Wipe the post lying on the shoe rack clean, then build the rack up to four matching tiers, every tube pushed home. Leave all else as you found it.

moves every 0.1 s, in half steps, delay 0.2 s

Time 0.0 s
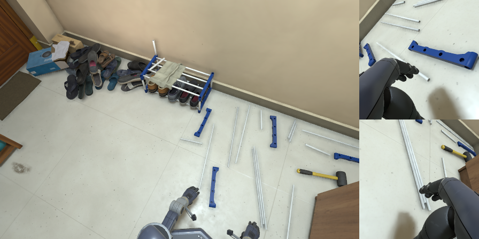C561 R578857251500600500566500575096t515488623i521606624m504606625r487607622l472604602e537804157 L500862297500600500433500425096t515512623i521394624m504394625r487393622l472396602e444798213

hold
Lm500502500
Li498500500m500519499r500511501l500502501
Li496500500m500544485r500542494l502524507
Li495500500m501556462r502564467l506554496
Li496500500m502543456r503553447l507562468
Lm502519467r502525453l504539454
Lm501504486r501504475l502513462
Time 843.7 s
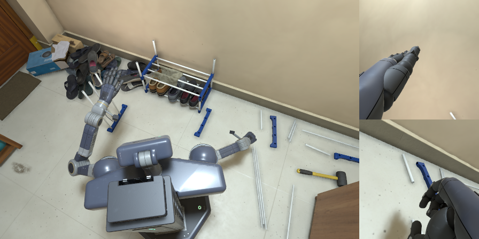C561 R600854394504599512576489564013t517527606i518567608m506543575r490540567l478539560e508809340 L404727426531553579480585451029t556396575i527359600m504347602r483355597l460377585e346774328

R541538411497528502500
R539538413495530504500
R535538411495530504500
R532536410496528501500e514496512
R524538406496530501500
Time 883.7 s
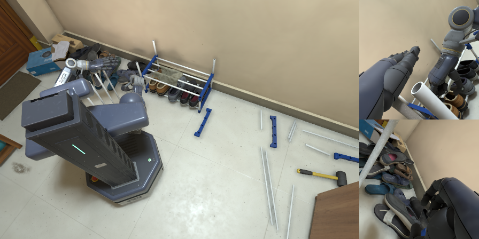C561 R386808502480594528445466576019t517523606i517571607m507543574r490541566l478539559e406808404 L361773495544588515415547475029t556396575i526358599m504347602r483355597l460377585e282759417

hold
hold
L500568500
L498570501
L497570500
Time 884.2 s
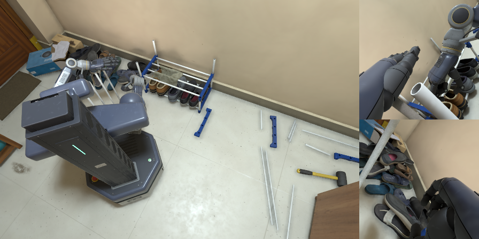C561 R386808502480594528445466576019t517523606i517571607m507543574r490541566l478539559e406808404 L361773495543589516415546475029t556396575i526359600m504347602r483355597l460377585e282758418

hold
L499570496
hold
hold
L499570496
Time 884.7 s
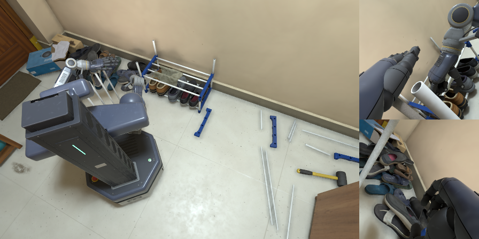C561 R386808502480594528445466576019t517523606i517571607m507543574r490541566l478539559e406808404 L360773495543589516415546475029t556396575i526359600m504347602r483355597l460377585e282759417

hold
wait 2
L498570501
L498570504
hold
L500570497
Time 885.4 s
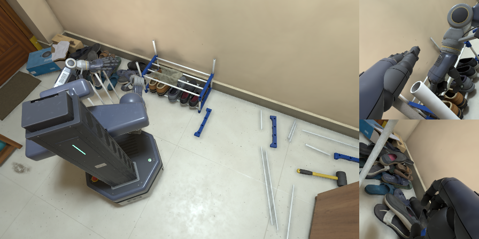C561 R386808502480594528445466576019t517523606i517571607m507543574r490541566l478539559e406808404 L360773495543589516415546475029t556396575i526359600m504347602r483355597l460377585e282759417

hold
L500570497
L502570496
L503570498
hold
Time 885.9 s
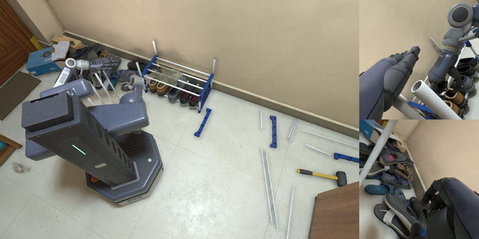C561 R386808502480594528445466576019t517523606i517571607m507543574r490541566l478539559e406808404 L360773495543589516415546475029t556396575i526359600m504347602r483355597l460377585e282759417

L500504503500500500500
hold
L506508501500500490500
hold
hold
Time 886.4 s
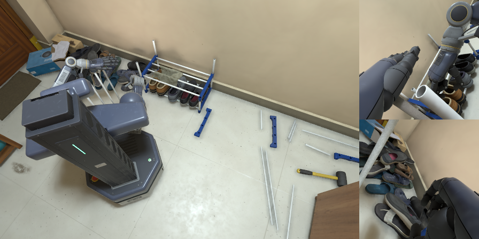C561 R386809502480594527445466577019t517523606i517571607m507543574r490541566l478539559e406808405 L360773496540590516413543474029t556396575i526359600m504347602r483355597l460377585e282757418

hold
L499516498498500494500
L499524496497502490500
L499532496
L502542499e502520493
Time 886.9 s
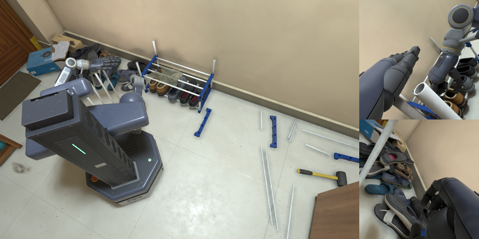C561 R386808502480594528445466576019t517523606i517571607m507543574r490541566l478539559e406808405 L360773495543589515415546474029t556396575i526359600m504347602r483355597l460377585e282759418

L502550499e502520493
L502558499
L502562499
L502566499
L502566499
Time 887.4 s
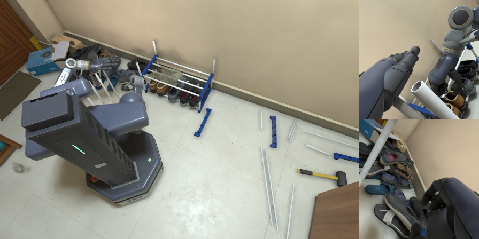C561 R386808502480594528445466576019t517523606i517571607m507543574r490541566l478539559e406808404 L360773495545588516416547475029t556396575i526359600m504347602r483355597l460377585e282759417

hold
hold
L502554499
L502544499
L502532499
